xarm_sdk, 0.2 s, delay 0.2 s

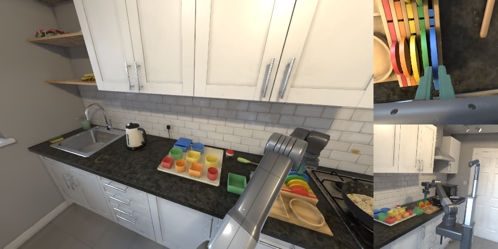R 636 -463 146, 9 -1 -100, 99 -6 9, 8. Base. Camera -78 22 691, 88 25 -40, 27 -96 0
arm.set_servo_cartesian([635.7, -462.8, 146.0, 174.9, 0.0, 86.3])
arm.set_gripper_position(60)
base.move(0.0, 0.0, 0.0)

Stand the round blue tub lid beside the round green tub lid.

arm.set_servo_cartesian([635.7, -462.9, 139.8, 174.6, 0.2, 86.4])
arm.set_gripper_position(0)
